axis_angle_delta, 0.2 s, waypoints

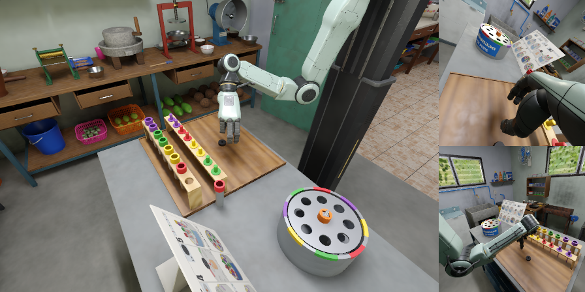R 500 -10 114, 0 2 -100, 45 89 1, 50, tips 19 22 149, 31 91 150, 8 90 150, -13 48 79. Camera 840 594 648, -32 -69 -65, -90 43 0

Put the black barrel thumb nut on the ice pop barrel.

position: 0.8 -6.9 -4.5; rotation: -0.38 0.21 0.90 1.5; gripper: 5.0; thumb: 0.0 -0.1 0.0; ring: 0.0 0.0 0.0
